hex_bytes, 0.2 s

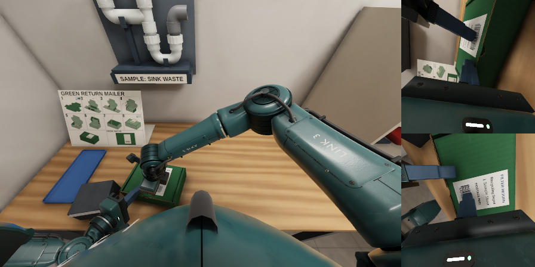R -171 501 220, -21 98 6, 19 -2 98, 0. L -235 505 207, 34 33 88, -7 94 -33, 0. Base. Head 0 45. Camera 586, 0 71 71, 100 0 0

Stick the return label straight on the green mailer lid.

819791789800800800FF58087887D1800800800FFF800800800800800
